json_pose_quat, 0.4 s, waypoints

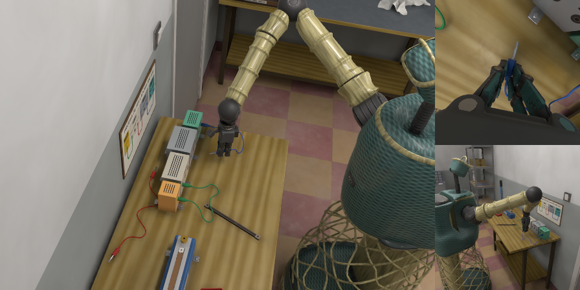R 603 -325 63, -1 0 -100, -2 -100 0, 13. Camera 930 1011 1518, -15 -68 -72, -99 13 8
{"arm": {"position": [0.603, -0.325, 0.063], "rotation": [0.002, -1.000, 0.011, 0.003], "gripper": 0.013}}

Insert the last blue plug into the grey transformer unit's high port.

{"arm": {"position": [0.631, -0.378, 0.060], "rotation": [-0.001, -0.987, 0.159, 0.002], "gripper": 0.000}}
